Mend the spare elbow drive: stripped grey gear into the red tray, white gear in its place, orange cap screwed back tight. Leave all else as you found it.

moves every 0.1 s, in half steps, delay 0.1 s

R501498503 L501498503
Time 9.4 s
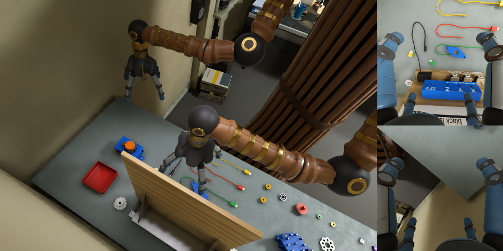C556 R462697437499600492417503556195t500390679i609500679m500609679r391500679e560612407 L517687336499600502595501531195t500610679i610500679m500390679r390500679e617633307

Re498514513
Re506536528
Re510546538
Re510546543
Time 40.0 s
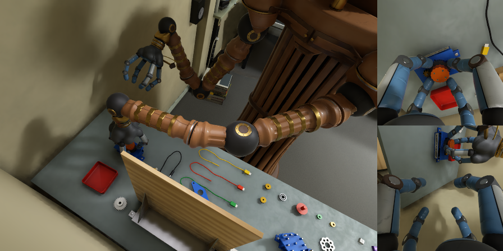C556 R456688435455561435422438495091t500445679i555500679m500555679r445500679e539735473 L452720370500600500598500478051t500536679i536500679m500465679r464500679e551640337

L503498500500592500500e496500510
L504498499500592500500
L503498500500594500500
L504498501500594500500e496500510
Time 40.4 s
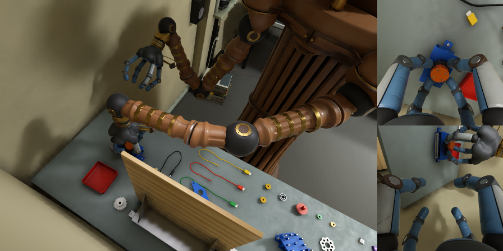C556 R456688435455561435422438495091t500445679i555500679m500555679r445500679e539735473 L452720370500600500559500419051t500536679i536500679m500465679r464500679e551640336

L503498500500592500500
L503496500500592500500
L504498501500592500500e496498510
L504498499500592500500
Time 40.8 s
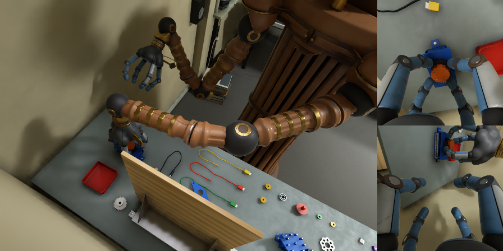C556 R456688435455561435422438495091t500445679i555500679m500555679r445500679e539735473 L452720370500600500491500400051t500536679i536500679m500465679r464500679e551640337

L504496499501592501500
L504498499501592501500
L503498500500592500500e497500511
L503498500500590500500
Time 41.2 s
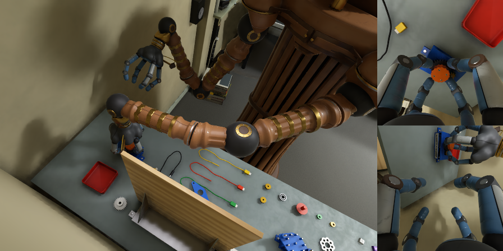C556 R456688435455561435422438495091t500445679i555500679m500555679r445500679e539735473 L452720370500600501428500431051t500536679i536500679m500465679r464500679e551640336

L503496500500560500500
L503498500499522501500
hold
L504498499500500500500
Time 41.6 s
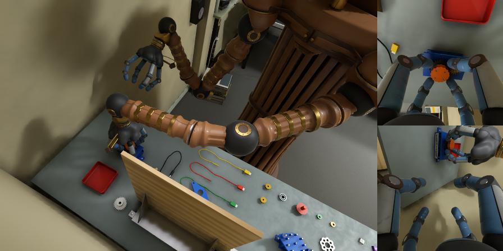C556 R456688435455561435422438495091t500445679i555500679m500555679r445500679e539735473 L452720370500600500408500461051t500536679i536500679m500465679r464500679e551640337

hold
hold
L503498500500496500500t500499500i499500500m500502500r502500500
L503498500500492500500t500495500i496500500m500505500r505500500
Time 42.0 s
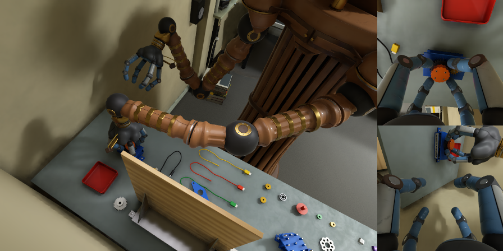C556 R456688435455561435422438495091t500445679i555500679m500555679r445500679e539735473 L452720370500600500408500461051t500536679i536500679m500465679r464500679e551640337

L504498501501488501500m500505500r505500500
L506496500501484501500t500495500i496500500m500505500r506500500
L504496499500468500500t500495500i495500500m500505500r506500500e497496508
L503498500500448500500t500495500m500505500r506500500
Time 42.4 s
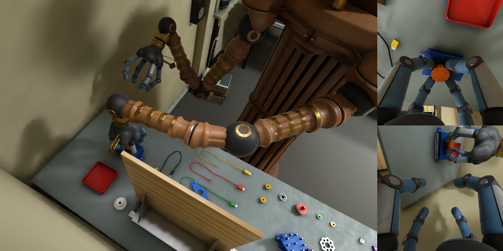C556 R456688435455561435422438495091t500445679i555500679m500555679r445500679e539735473 L452720370500600501413500450040t500530679i531500679m500470679r470500679e551640336

L503498500500428500500t500501500i495500500m500506500r501501499
L504498499500414500500t500497499i497500499m500504498r505501498e497504508
L504500499500406500500t500492496i491500495m499510494r511501494
L503500500499406501500t500487494i485500492m500516491r518501491e497500508
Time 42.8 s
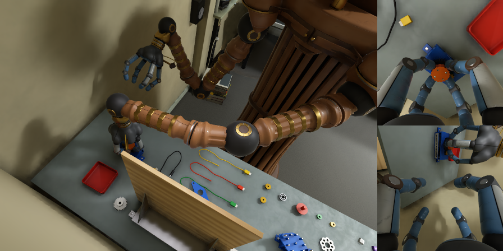C556 R456688436455561435422438495091t500445679i555500679m500555679r445500679e540735473 L452720370500600501464500407037t500529679i528500679m500472679r472499679e551640336

L503498500500406500500t500486493i483500491m500519490r520501490
L503496500500406500500t500487494i484500492r519501491
L504496499500406500500m499518491e496504510
L504496499500406500500
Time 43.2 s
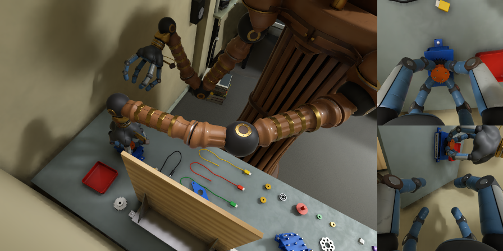C556 R456688435455561435422438495091t500445679i555500679m500555679r445500679e539735473 L452720370500600500535500406035t500528679i528500678m501473679r473499679e551640336

L504496499500406500500e497496508
L504496499500406500500
L503496500500406500500
L503496500500406500500
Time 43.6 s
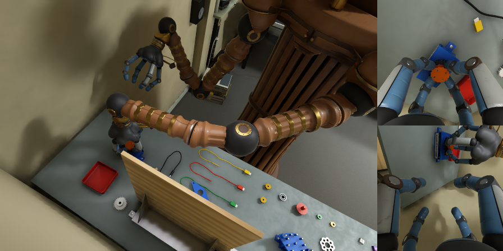C556 R456688436455561435422438495091t500445679i555500679m500555679r445500679e539735473 L452720370500600500584500445035t500528679i528500678m500473679r473499679e551639336

L504496499500406500500e494498511
L506496500500406500500
L506496500500406500500
L504496499500406500500e500504508
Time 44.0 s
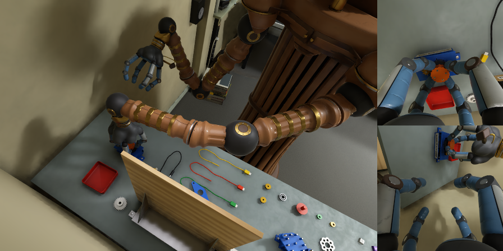C556 R456688435455561435422438495091t500445679i555500679m500555679r445500679e538735473 L452720370500600500597500523035t500528679i528500678m501473679r473499679e551640337

L503496500500406500500
L504496501499406501500e496498510
L504496501499406501500
L503496500501406501500
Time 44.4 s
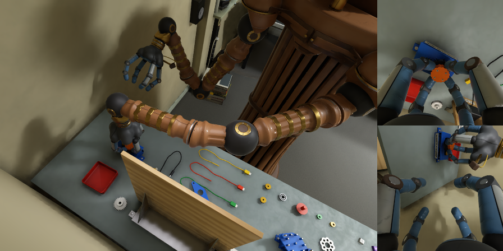C556 R456688435455561435422438495091t500445679i555500679m500555679r445500679e539735473 L452720370500600499564500577035t500528679i528500678m501473679r473499679e551640337

L504496499501406501500e497504506
L504496499500406500500
L503496500500406500500
L503496500499406501500e497500508
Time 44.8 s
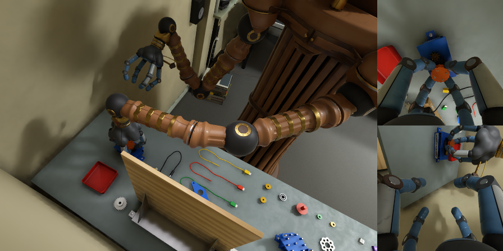C556 R456688435455561435422438495091t500445679i555500679m500555679r445500679e539735473 L452720370501600500497500600035t500528679i528500678m500473679r473499679e551640337

L503496500499406501500
L503496500500406500500
L503496500500406500500e500502508
L503496500499424501500
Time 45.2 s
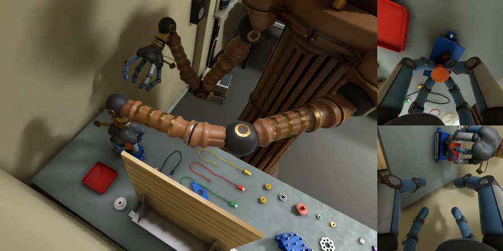C556 R456688435455561435422438495091t500445679i555500679m500555679r445500679e539735473 L452720370501600500431500573035t500528679i528500678m500473679r473499679e551641337

L503496500499462501500
hold
hold
L503496500500504500500t500490495i487500494m498515493r515502493
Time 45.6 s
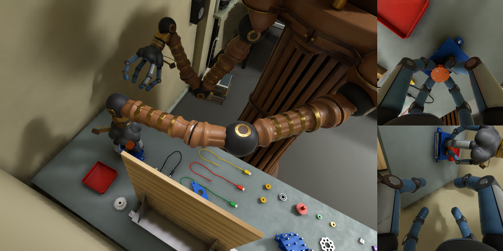C556 R456688435455561435422438495091t500445679i555500679m500555679r445500679e539735473 L452720370500600500415500553035t500528679i528500678m500473679r473499679e551640337

L503496500500508500500t500496498i495500498m499506498r506501498
L503496500500512500500t500501500i501500500m501500500r500499500
L504498501500518500500t500501500m501499500r499499500
L504498501500534500500t500502500i502501500m501498500r499500500
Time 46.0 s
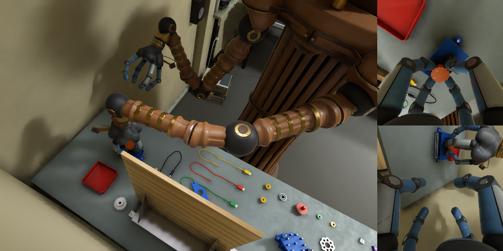C556 R456688435455561435422438495091t500445679i555500679m500555679r445500679e539735473 L452719370501600500420500560039t500529679i529499678m500471679r471499679e551641337

L503498500500552500500t500502499i502501499m500498499r498500499e497498508
Re497500500 L503498500501572501500t500504499i504501499m500495499r495500499
L504496499501586501500t500504500i505500500
L504496499500590500500r496501500
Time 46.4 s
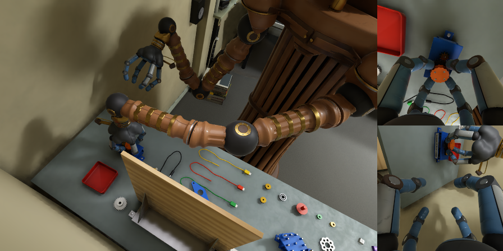C556 R456688436455561435422438495091t500445679i555500679m500555679r445500679e539735473 L452719370500600500461500592047t500533678i533500678m500467678r467499678e551639336

L506500500500592500500i501500501
L503498500500594500500e494498511
L503498500500592500500
L503496500500592500500
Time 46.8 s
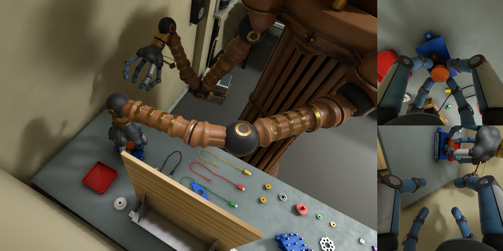C556 R456689435455561435422438495091t500445679i555500679m500555679r445500679e538735474 L452719370500600500531500595049t500534679i534500679m500465678r465500679e551640337

L504498499500592500500
L504498499500592500500e496498510
L503498500500592500500
L503496500500592500500
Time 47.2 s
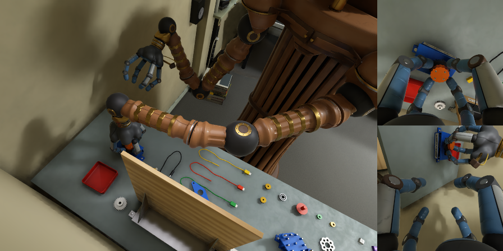C556 R456688435455561435422438495091t500445679i555500679m500555679r445500679e538735474 L452719370500600500581500559049t500534679i534500679m500465678r465500679e551640337

L504498501500592500500e496500510
L504498499500592500500
L503498500500592500500
L503500500500592500500e494500511
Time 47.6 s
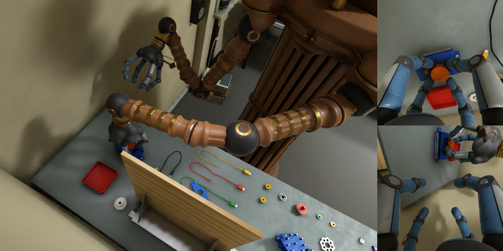C556 R456688435455561435422438495091t500445679i555500679m500555679r445500679e539735473 L452719370500600500600500492049t500534679i534500679m500465678r465500679e551639337

L503498500500592500500
L503496500500592500500
L504498499500592500500
L504498499500592500500e497500508
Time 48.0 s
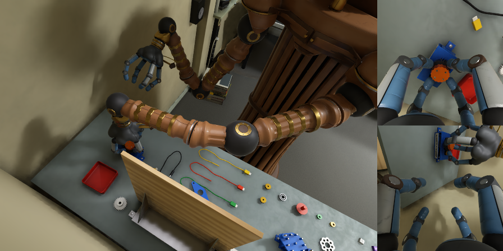C556 R456688435455561435422438495091t500445679i555500679m500555679r445500679e538735474 L452719370500600500570500428049t500534679i534500679m500465678r465500679e551639337

L503498500500592500500
L504496501500592500500
L504498501500592500500e496502510
L503498500500592500500
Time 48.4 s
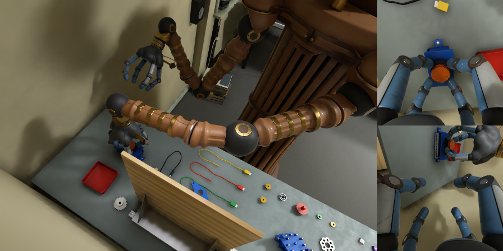C556 R456688435455561435422438495091t500445679i555500679m500555679r445500679e539735474 L452719370500600500506500400049t500534679i534500679m500465678r465500679e551640337

L503496500500594500500
L504498499500594500500e499498507
L504498499501592501500
L503496500501592501500
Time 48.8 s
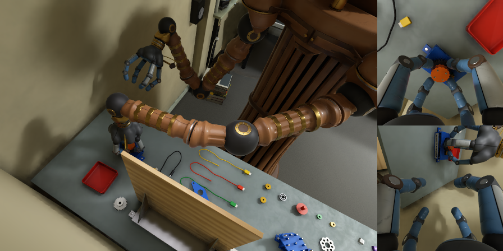C556 R456688435455561435422438495091t500445679i555500679m500555679r445500679e539735473 L452719370500600500432500427049t500534679i534500679m500465678r465500679e551639336

L503498500500574500500
L503498500500536500500
hold
hold
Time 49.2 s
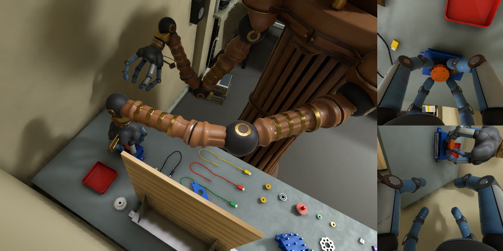C556 R456688436455561435422438495091t500445679i555500679m500555679r445500679e539735473 L452719370500600500411501454049t500534679i534500679m500465678r465500679e551640337

L504498499499496501500t500498500i498500500m500501500r502500500
L504498499499492501500t500496500i496500500m500504500r505500500
L503498500500488500500t500496500i495500500e499496510
L504498501500484500500t500496500i495500500m500504500r505500500
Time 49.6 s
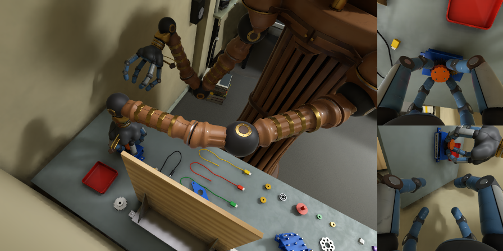C556 R456688435455561435422438495091t500445679i555500679m500555679r445500679e539735473 L452720370500600500414500449043t500531679i531500679m500468679r469500679e551639337

L504496501500468500500t500496500i495500500m500504500r505500500
L503498500500448500500t500501500i499500500m500504500r505500500
L503498500500428500500t500501500m500501501r500500499e500502508
L503498500500412500500t500495497i492500496m500506497r507501496
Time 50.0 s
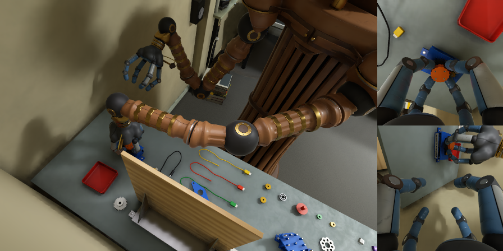C556 R456688435455561435422438495091t500445679i555500679m500555679r445500679e539735473 L452719370500600500433500426040t500530679i530500680m500470679r471500680e551639337

L503498500500406500500t500489496i485499493m500512494r514500493
L503498500500406500500t500486494i480499491m500518491r519501491e497500508
Re499500499 L504496499500406500500t500488495i481499491m499516492
L503496500500406500500
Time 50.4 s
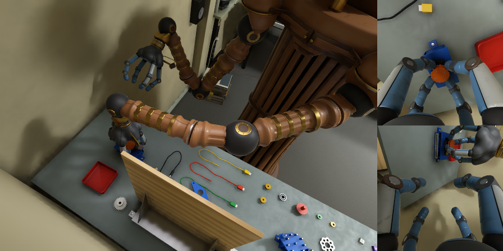C556 R456689435455562435422438495091t500445679i555500679m500555679r445500679e538736473 L452720370500600500507500400036t500528678i528501679m501472678r472498678e550639337

L504496501501406501500
L504496501499406501500m498516492
L503496500500406500500
L503496500500406500500e499502510
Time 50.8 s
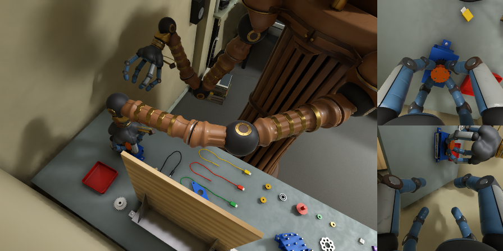C556 R456688435455561435422438495091t500445679i555500679m500555679r445500679e539735473 L452720370500600500571500430036t500528678i528501679m501472678r472499678e551640337

L503496500500406500500
L503496500500406500500
L504496501500406503500e494500506
L504496501499406501500
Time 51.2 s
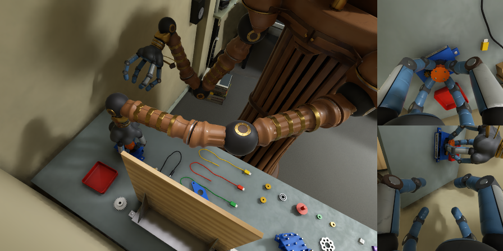C556 R456688435455561435422438495091t500445679i555500679m500555679r445500679e539735473 L452720370501600500599499486036t500528678i528501679m501472678r472499678e551640337

L503496500500406500500
L503496500501406501500e496502507
L503496500500408503500
L504496499499408501500i482498491r518502491
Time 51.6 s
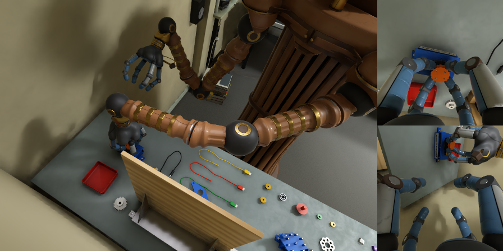C556 R456688435455561435422438495091t500445679i555500679m500555679r445500679e539735473 L452719370500600500583500555036t500528678i528501679m500472678r472499678e551640337

L503496500500406500500e497502511
L503496500500406500500
L503496500500406500500e500500508
L503496500499406501500
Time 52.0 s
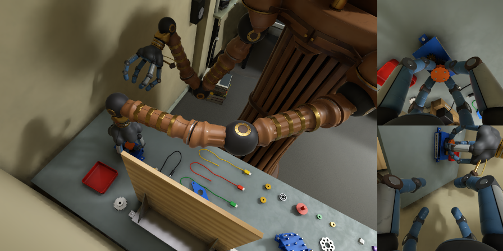C556 R456688435455561435422438495091t500445679i555500679m500555679r445500679e539735473 L452719370501600500517500598036t500528678i528500678m500472678r472499678e551640337

L503496500499406501500
L504496499500406500500e497500508
L504496499500406500500
L504496501499432501500t500488494m499515493
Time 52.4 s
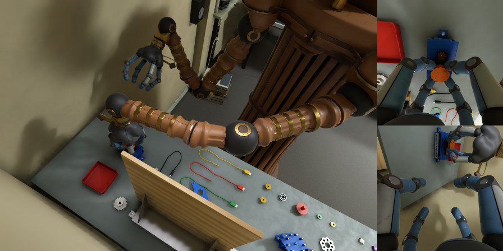C556 R456688435455561435422438495091t500445679i555500679m500555679r445500679e539735473 L452719370501600500455500590036t500528678i528500678m500472678r472499678e551640337

L504496501499468501500
L503496500500488500500
L503496500500492500500
L504496499500492500500
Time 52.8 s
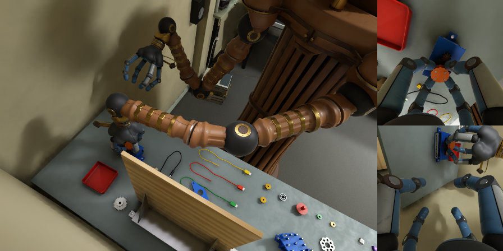C556 R456688435455561435422438495091t500445679i555500679m500555679r445500679e539735473 L452719370500600500434500575036t500528678i528500678m500472678r472499678e551640337

L504496499500492500500
L503496500500494500500
L504496501500494500500
L506496500500492500500
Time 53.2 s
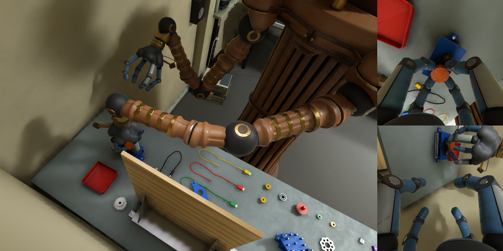C556 R456688435455561435422438495091t500445679i555500679m500555679r445500679e539735473 L452719370500600500430500572036t500528678i528500678m500472678r472499678e551641337

L504496499500492500500
L504496499500492500500
L506496500500492500500
L503496500500492500500
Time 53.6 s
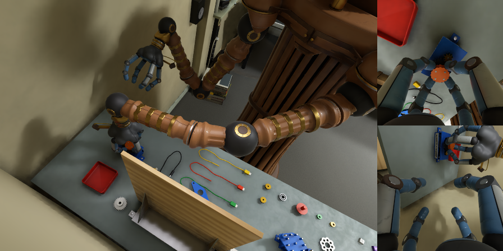C556 R456688436455561435422438495091t500445679i555500679m500555679r445500679e539735473 L452719370500600500426500567036t500528678i528500678m500472678r472499678e551641337

L503496500500492500500
L506496500500492500500e500494506
L506496500500492500500
L503496500500492500500
